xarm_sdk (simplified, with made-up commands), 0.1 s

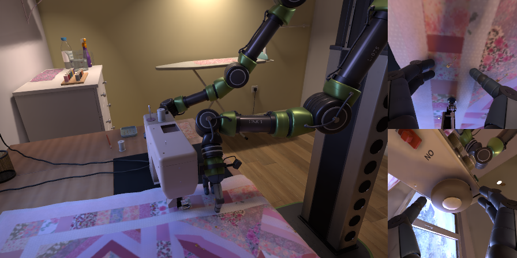R 660 -170 148, 15 96 22, -82 0 58, 100, tips 0 -59 145, 12 58 146, -12 57 146. L 555 151 14, 1 0 -100, 11 99 0, 64, tips 0 41 140, 12 -40 141, -12 -40 141. Camera 771 706 515, -26 -88 -40, -95 30 -4
right.set_servo_cartesian([660.2, -169.7, 148.0, 69.5, 52.0, 154.6])
right.set_gripper_position(673)
right.move_thumb(0.0, -59.2, 145.3)
right.move_index(11.5, 57.9, 146.4)
right.move_middle(-11.5, 57.3, 146.5)
left.set_servo_cartesian([555.4, 151.3, 13.9, 179.9, 0.4, 173.8])
left.set_gripper_position(428)
left.move_thumb(0.0, 40.7, 139.6)
left.move_index(11.5, -39.8, 141.0)
left.move_middle(-11.5, -39.9, 140.7)

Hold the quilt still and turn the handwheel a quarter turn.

right.set_servo_cartesian([660.3, -176.4, 147.8, 69.5, 52.0, 154.6])
right.set_gripper_position(670)
right.move_thumb(0.0, -59.1, 145.3)
right.move_index(11.5, 57.4, 146.5)
right.move_middle(-11.5, 57.6, 147.1)
left.set_servo_cartesian([554.6, 151.5, 16.3, 179.6, 0.3, 173.8])
left.set_gripper_position(439)
left.move_thumb(0.0, 40.9, 140.3)
left.move_index(11.5, -41.6, 140.9)
left.move_middle(-11.5, -41.2, 141.7)
